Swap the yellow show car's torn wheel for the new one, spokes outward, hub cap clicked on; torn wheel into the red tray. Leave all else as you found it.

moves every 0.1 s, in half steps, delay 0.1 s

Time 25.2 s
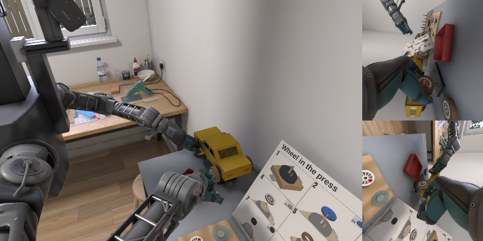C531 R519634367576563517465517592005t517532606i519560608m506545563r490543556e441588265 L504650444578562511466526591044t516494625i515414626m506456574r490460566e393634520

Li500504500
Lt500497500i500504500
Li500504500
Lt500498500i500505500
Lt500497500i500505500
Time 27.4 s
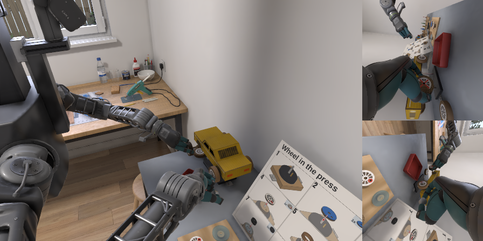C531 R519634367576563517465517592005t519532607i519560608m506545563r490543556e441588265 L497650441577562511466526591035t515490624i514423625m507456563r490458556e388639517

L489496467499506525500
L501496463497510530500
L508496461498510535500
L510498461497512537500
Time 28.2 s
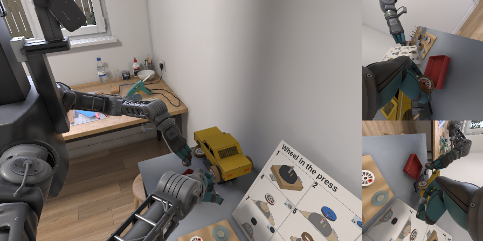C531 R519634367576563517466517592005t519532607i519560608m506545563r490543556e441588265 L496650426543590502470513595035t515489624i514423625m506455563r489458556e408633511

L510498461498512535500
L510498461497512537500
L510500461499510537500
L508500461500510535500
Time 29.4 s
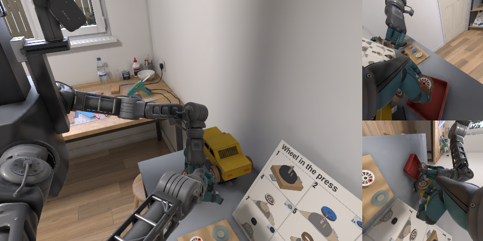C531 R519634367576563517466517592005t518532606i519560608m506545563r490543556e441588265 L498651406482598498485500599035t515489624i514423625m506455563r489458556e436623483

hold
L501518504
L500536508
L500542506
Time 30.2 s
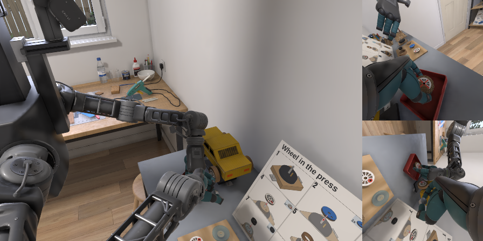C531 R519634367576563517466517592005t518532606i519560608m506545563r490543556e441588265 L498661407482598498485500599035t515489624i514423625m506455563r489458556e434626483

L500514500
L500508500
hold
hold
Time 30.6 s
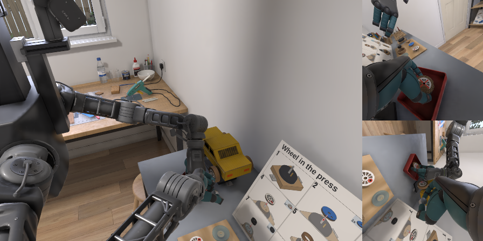C531 R519634367576563517465517592005t518532606i519560608m506545563r490543556e441588265 L498664407482598498485500599035t515489624i514423625m506455563r489458556e433627483

hold
Lt500488499i502512498
Lt499500500i500501500
Lt500502500i500498500
Lt500504500i499496500
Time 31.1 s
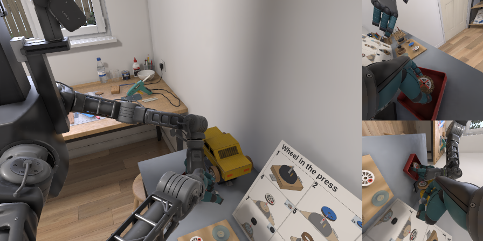C531 R519634367576563517465517592005t518532606i519560608m506545563r490543556e441588265 L498664407482598498485500599037t514491624i514422625m506455563r489458556e433627483

Lt501504500i500496500
Lt500503500i500497500
Lt500499500i500496500m500501505r500501504
Lt500497500i501497500m500502507r501502506
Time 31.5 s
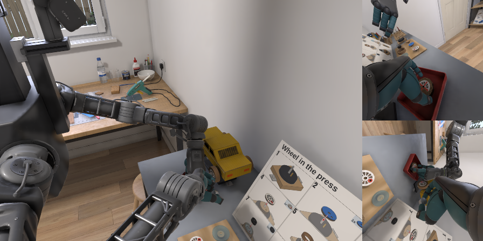C531 R519634367576563517465517592005t518532606i519560608m506545563r490543556e441588265 L498664407482598498485500599043t515495624i514418625m506455563r489458556e433627483

Lm500501509r501502507
Lm500500506r500501506
L500490500t500499500m500499504r500500504
L500470500m500500502
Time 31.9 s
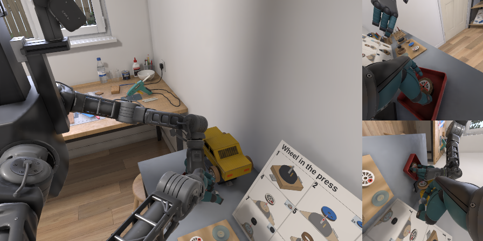C531 R519634367576563517465517592005t518532606i519560608m506545563r490543556e441588265 L498663407482598498485500599041t515492624i515415625m506457572r490460564e433627483

L501452503499500497500
L501442504496496492500m500500501
L501452509490490486500
L502470515485486481500
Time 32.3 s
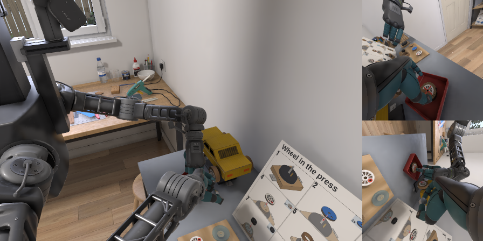C531 R519634367576563517465517592005t518532606i519560608m506545563r490543556e441588265 L498653407486599495483503598041t515492624i515415625m506457574r490460566e434625485

L501486517480484475500
L501490517479482473500
L503492518479480473500
L502494520480480475500
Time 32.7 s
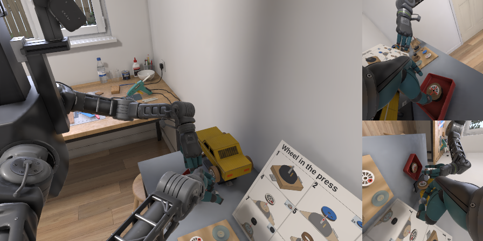C531 R519634367576563517465517592005t518532606i519560608m506545563r490543556e441588265 L499650410505598481473520594041t515492624i515415625m506456574r490460566e426630494

L500494521480480475500
L495496524478480476500
L491496531475478478500
L487500536474478482500
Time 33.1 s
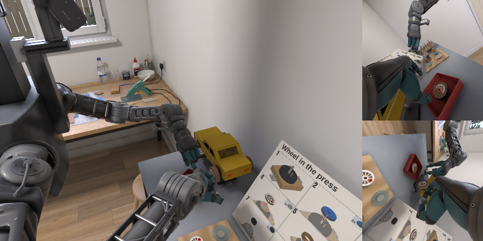C531 R519634367576563517465517592005t518532606i519560608m506545563r490543556e441588265 L500648414523592469466537586041t515492624i515415625m506456574r490460566e414638502

L484500539473478485500
L481502542473476487500
L477504547472476489500
L474506551471476493500
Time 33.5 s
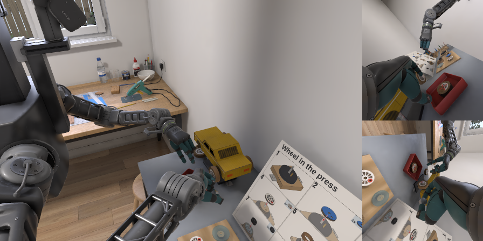C531 R519634367576563517465517592005t518532606i519560608m506545563r490543556e441588265 L497647423541580457457559568041t515492624i515415625m506456574r490460566e398645507

L473506554470476495500
L470506556470478497500
L468508555469478499500
L468508555469476499500
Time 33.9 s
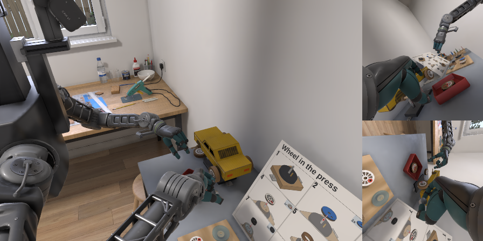C531 R519634367576563517465517592005t518532606i519560608m506545563r490543556e441588265 L492648432550570449450572548041t515492624i515415625m506456574r490460566e379649510

L471508554471476499500
L475508553470476501500
L480506550471476506500
L483508547472474508500
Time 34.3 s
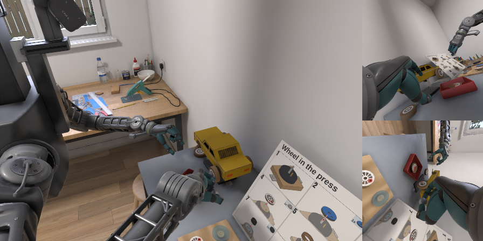C531 R519634367576563517465517592005t518532606i519560608m506545563r490543556e441588265 L486649445560557444442580518041t515492624i515415625m506456574r490460566e363651510

L491502535477478507500e479458540
L496502526481482507500e508420576
L500502527485484508500e517420572
L499504529487486509500e510446543
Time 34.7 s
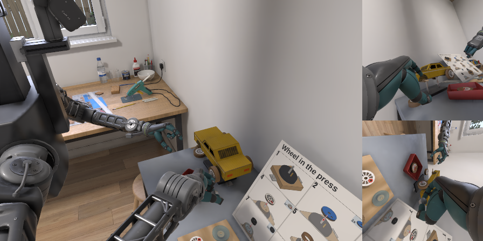C531 R519634367576563517466517592005t518532606i519560608m506545563r490543556e441588265 L484649452565552444436577497041t515492624i515415625m506456574r490460566e358642518

L502504521486484512500e510460528
L507504523482480517500
L515504526480476523500
L520504525482478526500
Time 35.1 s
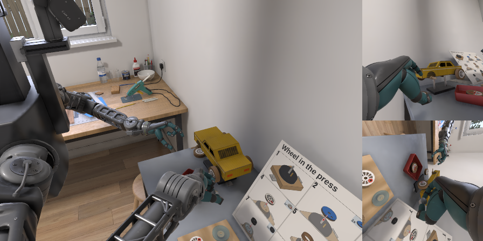C531 R519634367576563517466517592005t518532606i519560608m506545563r490543556e441588265 L486650458567552447430568479041t515492624i515415625m506456574r490460566e361632526

L523504520483480528500
L529504515485480529500
L532502512486480531500
L532502510486482531500
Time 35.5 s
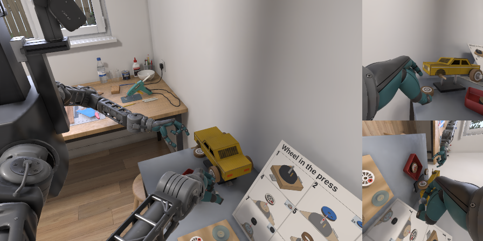C531 R519634367576563517466517592005t518532606i519560608m506545563r490543556e441588265 L491651462563560450422549461041t515492624i515415625m506456574r490460566e368626529

L532502510486482531500
L533502508486482531500
L535502509487484534500e557482499
L535504509487484534500e557482497
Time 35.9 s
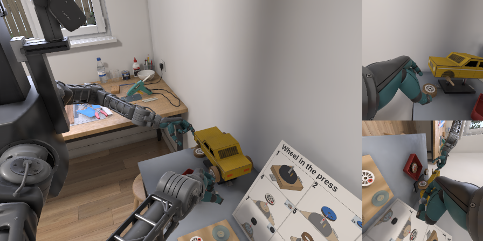C531 R519634367576563517466517592005t518532606i519560608m506545563r490543556e441588265 L498652464554569452419526447041t515492624i515415625m506456574r490460566e379623530

L535502509486482531500e557486492
L533504508487482529500
L529514501491488522500
L524526491496494511500
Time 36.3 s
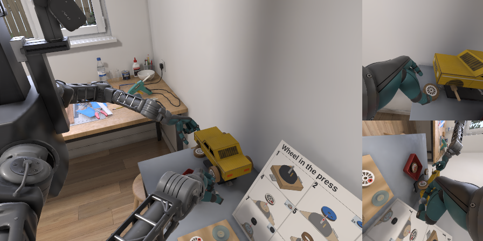C531 R519634367576563517466517592005t518532606i519560608m506545563r490543556e441588265 L505654465544576451423503436041t515492624i515415625m506456574r490460566e390620528

L514524490499498504500
L504512495
hold
hold
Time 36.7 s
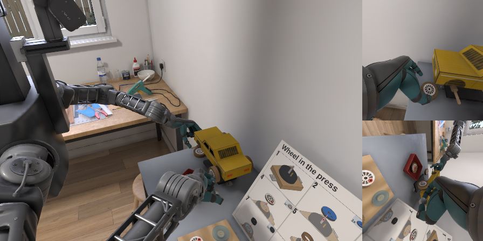C531 R519634367576563517466517592005t518532606i519560608m506545563r490543556e441588265 L507658464542577451424500435041t515492624i515415625m506456574r490460566e395622526

L503514497t500503500i500496500
L508530494t500505500i500494500
L509536490i500495500
L510530488
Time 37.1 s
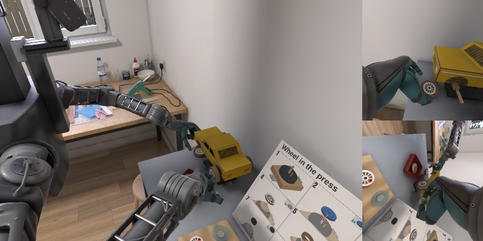C531 R519634367576563517466517592005t518532606i519560608m506545563r490543556e441588265 L508662463542577451424500435046t515495624i515411625m506456574r490460566e395623525

L509524490
L510520488
L510520488e513506491
L510518488
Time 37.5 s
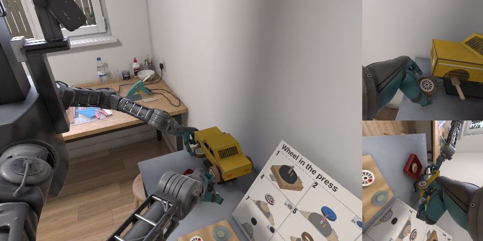C531 R519634367576563517466517592005t518532606i519560608m506545563r490543556e441588265 L510667461542577451424500435048t515496624i515410625m506456574r490460566e397627522

hold
hold
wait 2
Lt499495500i500506500
hold
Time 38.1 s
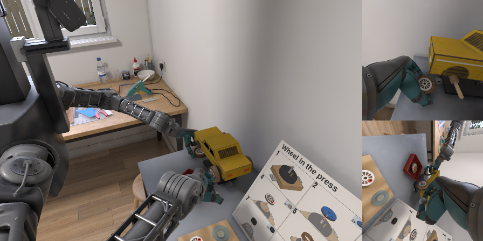C531 R519634367576563517465517592005t518532606i519560608m506545563r490543556e441588265 L511668459542576451424500435049t516497624i515410625m506456574r490460566e399627521

hold
L500504500t499495500i500506500
Lt499495500i500506500
hold
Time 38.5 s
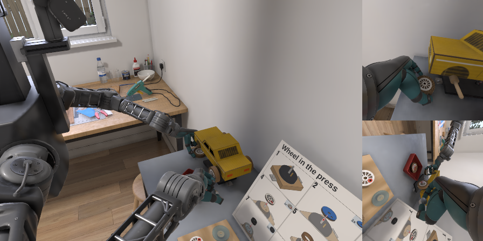C531 R519634367576563517466517592005t518532606i519560608m506545563r490543556e441588265 L511668459542576451424500435043t516494624i515415625m506456574r490460566e399627521

Lt498496500i499505500
Lt498496500i499505500
Lt498496500
Li500503500
Lt500488499i501511499m500500498r500500498
Lt500480498i502519497m500500497r500500497
Lt500478497i502522496m500500497
Lt500477497i502523496m500500497r500500497
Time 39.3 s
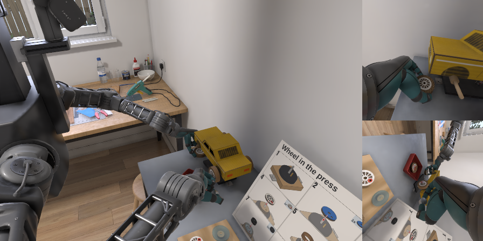C531 R519634367576563517465517592005t518532606i519560608m506545563r490543556e441588265 L511668460542576451424500435035t517489624i515421625m506456573r490460564e399627521

Lm500500497r500500497
Lm500500497
Lm500500497r500500497
hold
L495496503t500477496m500500497r500499497
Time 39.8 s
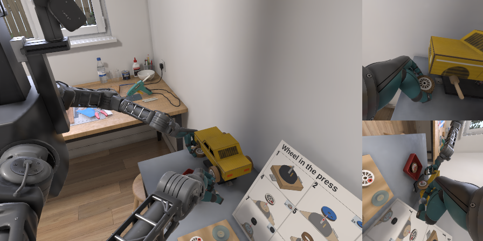C531 R519634367576563517465517592005t518532606i519560608m506545563r490543556e441588265 L511668460542576451424500435034t517488625i515422625m506456568r490460560e399627521

L488484511
L480470517504504499500m500500497
Rt500505498i501492495 L474464517512510495500i502523495m500499498r500499499
L471468514519516491500
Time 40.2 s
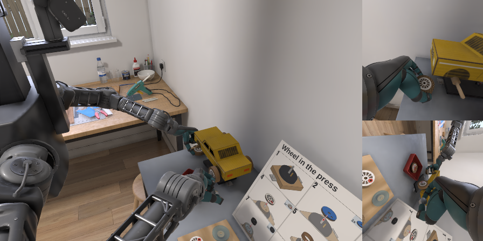C531 R519634367576563517465517592005t518532606i519560608m506545563r490543556e441588265 L509665461542577452423501436034t516488624i515421626m506456565r490459557e396625523

L469474507524522489500
L468478503525524487500m500499499r500499499
L468480501528524485500
L471480499528524485500
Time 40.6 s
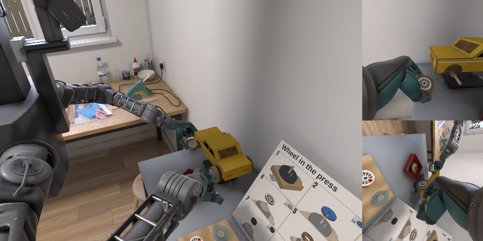C531 R519634367576563517465517592005t518532607i519560607m506545563r490543556e441588265 L502659464542581458416517449035t516488624i515422625m506455563r490458556e390621528

L473478498527524487500
L474478496529522488500e481474513
L476478490529522488500
L479478487528522490500
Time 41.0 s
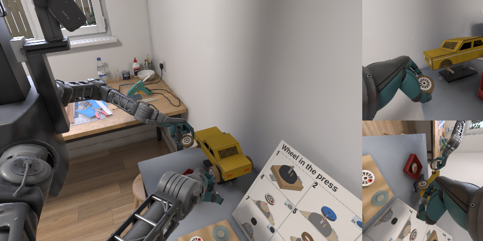C531 R519634367576563517465517592005t518532607i519560607m506545563r490543556e441588265 L496655464544584468412535469035t516488624i515422625m506454563r490457556e384616531

L482480484528522490500
L483478480530522490500
L486478477530522490500
L488478477530522490500
